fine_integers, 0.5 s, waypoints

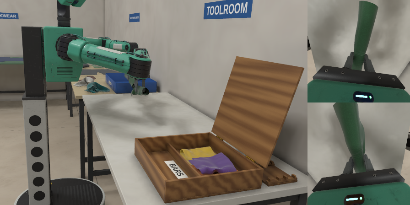R 477 -148 1023, 0 0 -100, -100 0 0, 31. L 501 185 1040, 0 0 -100, 100 0 0, 31. Base. Camera 34 -1823 1378, 29 92 -24, 95 -29 4
47651,-14828,102293,-22137,22218,-14,3120,50128,18535,103985,22223,22168,-2,3062,0,0,0

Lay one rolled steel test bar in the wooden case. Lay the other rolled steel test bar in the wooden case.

47599,-14774,102611,-22123,22189,14,2151,50074,18583,104276,22195,22159,-30,2145,-6,-8179,4
